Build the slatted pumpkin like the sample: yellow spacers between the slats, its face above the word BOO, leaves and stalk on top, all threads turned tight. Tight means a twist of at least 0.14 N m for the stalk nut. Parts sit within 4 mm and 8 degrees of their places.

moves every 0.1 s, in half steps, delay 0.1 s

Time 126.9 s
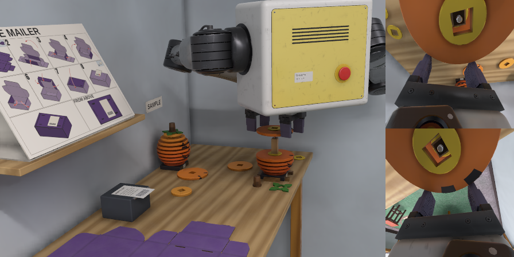C514 R585603633501600500569500572071e665557645 L557602659499600501431500428071e489528626

R497530504 L509532491
R495526507 L507528493
R495526507 L509528493
R497538504 L511540493
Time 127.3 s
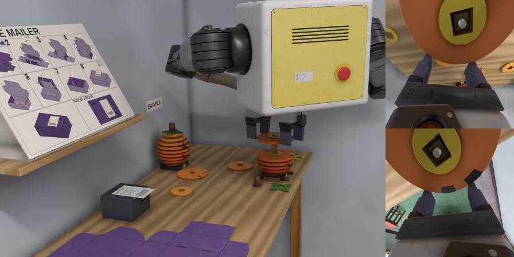C514 R585610633501600500569500573071e665560643 L558609659499600501431500428071e490532625

R497550504 L509552493
R495550505 L509552493
R495540505500500502507 L509542495498500498507e516522498
R498522502 L506524497
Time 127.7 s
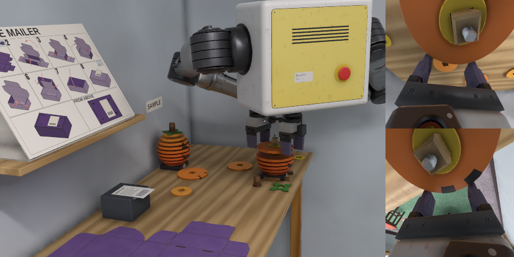C514 R585619633501600499569500573071e665564641 L558619659499600501431500428071e492539624

R502508500 L502510500
R502500500502500502500 L502502500
L502500500
hold
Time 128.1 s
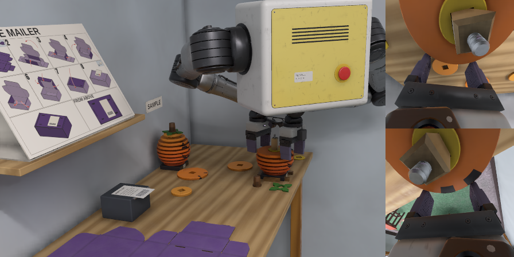C514 R585622633500600500569500572078e666565640 L558622659500600500431500428078e493540624

hold
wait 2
R502498498 L491486505500498500500
R502494498 L479474509502492502483
R502490498 L457480508505472507500
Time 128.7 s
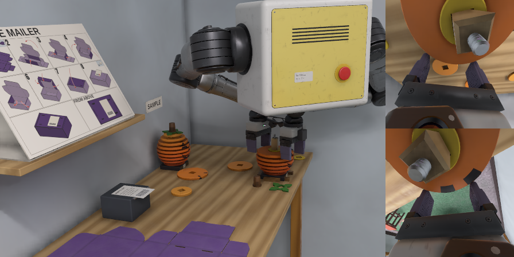C514 R585622633500600500569500572078e666565640 L558621659500600500431500427078e492540624

R503486496 L436500500507452511500
R509486493 L415514495508434517500
R511486489 L400518493509422521500e456494488
R513488488 L396520491507418523500e460496487
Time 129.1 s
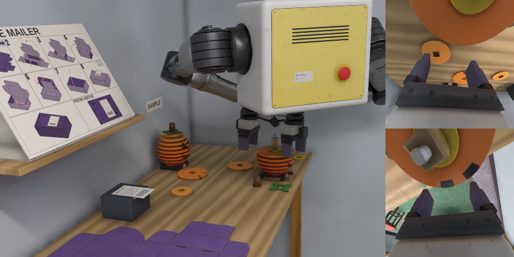C514 R586619632500600500569500573078e667564640 L545620660492600504457500410072e485537623

R514492486 L394522490503416524500e464504487
R516496484 L394522488497414525500e466508484
R516500484 L395520487495414525500
R515500488 L395518487491416523500
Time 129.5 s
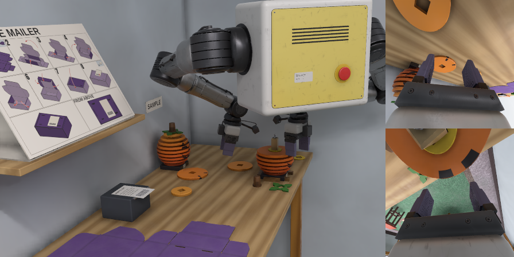C514 R589617629500600500569500572078e670563639 L523624658475597496515500401061e477537620

R511500491 L399520487489418522500
R509500491 L409518486488424518500
L424518488488434514500
R504500498 L448522491491456509500
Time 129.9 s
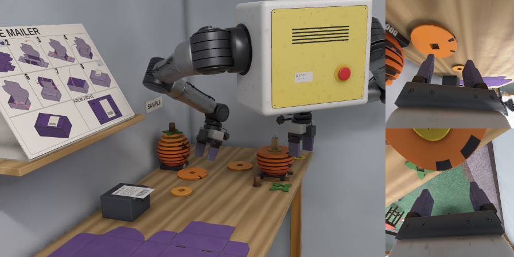C514 R591617627500600500569500572078e672563637 L503628655470591472568500426061e471542616

L473526495495478505500
L492518499498492502500
hold
hold
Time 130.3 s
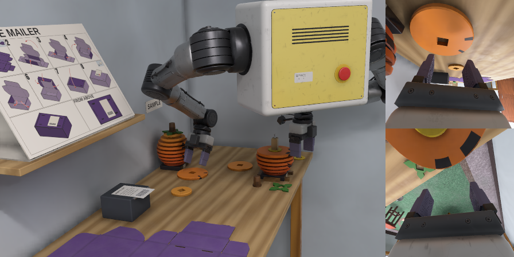C514 R592617626500600500569500572078e673563637 L495632653473588462582500443061e470547614

hold
hold
L507512495e509500505
L513524492
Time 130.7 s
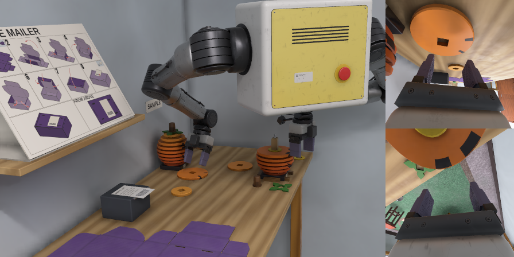C514 R592617626500600500569500572078e673563637 L495632654473588462582500443061e470547614

L517534490
L515540490
L509536493
L503526496
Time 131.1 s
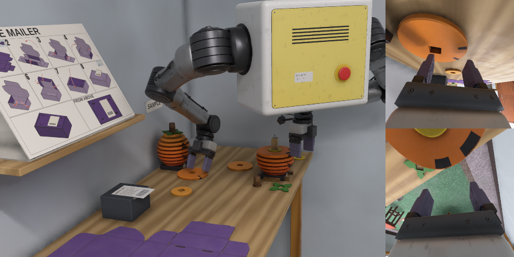C514 R592617626500600500569500572078e673563637 L498639652473588462582500443061e473550615

L498512500
hold
hold
L502500500500500500482
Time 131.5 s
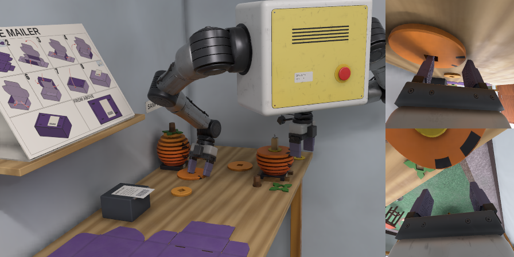C514 R592617626500600500569500572078e673563637 L498642651473588462582500443061e475552614

hold
L500502500
hold
hold
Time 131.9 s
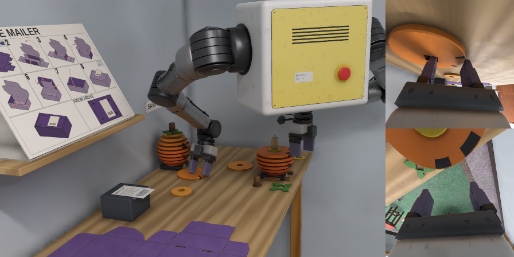C514 R592617626500600500569500572078e673563637 L499642651473588462582500443049e475553614

hold
hold
L500500500500500500494
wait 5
L502482500
L506466501
L523466507500492500500
